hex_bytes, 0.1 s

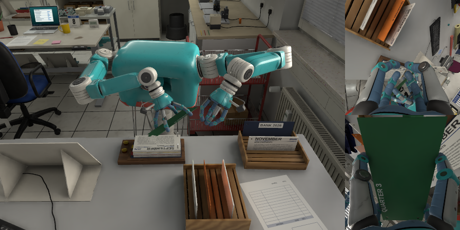R -12 633 850, 45 83 -32, 24 23 94, 126, tips 0 -82 118, 81 0 118, 0 82 117, -82 0 117. L 113 560 758, -52 80 -28, -5 -36 -93, 18, tips 0 16 123, 16 0 123, 0 -16 123, -16 0 123. Base. Camera 1583, -1 57 82, 100 2 0

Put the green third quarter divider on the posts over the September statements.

8B682080C7E092090F000800800800800800800800800800800800800830859808764856691DCB800800800800800800800800800800800800800800800
